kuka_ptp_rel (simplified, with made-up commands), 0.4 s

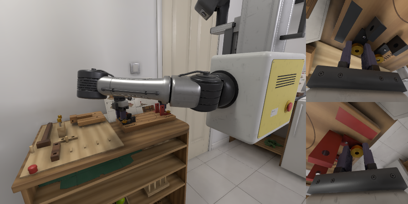R joints 87 9 -92 81 -93 87 -150, 545 36 63, 0 0 -100, 67 -74 0, 27. L joints 98 55 -108 94 94 -78 150, 548 353 63, 0 0 -100, -93 -37 0, 25. Torso joints 270. Base. Camera -252 589 367, 83 -49 -26, -51 -86 -2

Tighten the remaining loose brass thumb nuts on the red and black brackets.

R: PTP_REL {A1 -0.28, A2 0.04, A3 0.20, A4 0.07, A5 -0.31, A6 0.15, A7 17.19}
R: GRIP(0.0)
L: PTP_REL {A1 -0.46, A2 0.06, A3 0.44, A4 0.01, A5 -0.37, A6 -0.07, A7 -17.10}
L: GRIP(0.0)
SET_torso({t1 1.1})
